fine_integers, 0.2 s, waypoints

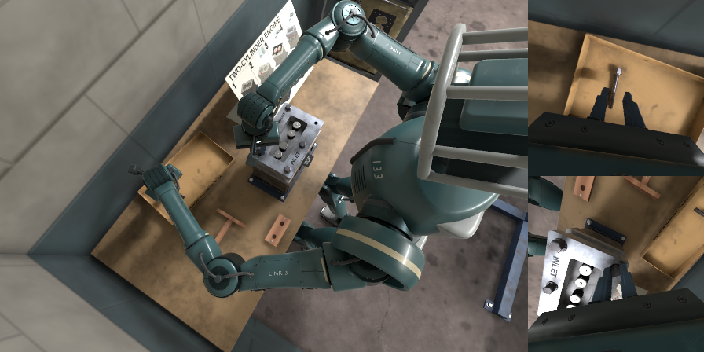R 405 92 226, 0 0 -100, 79 61 0, 16. L 636 305 75, 29 -2 -96, -5 -100 0, 26. Base. Camera 230 339 898, 17 -27 -95, -86 -52 -1
40520,9172,22618,13800,28192,28,1560,63623,30523,7461,30956,-765,4657,2630,0,0,0

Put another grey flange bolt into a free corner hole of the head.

40430,9179,22719,20525,23846,-27,1,63616,30498,7447,30956,-766,4655,2630,-16,1,0
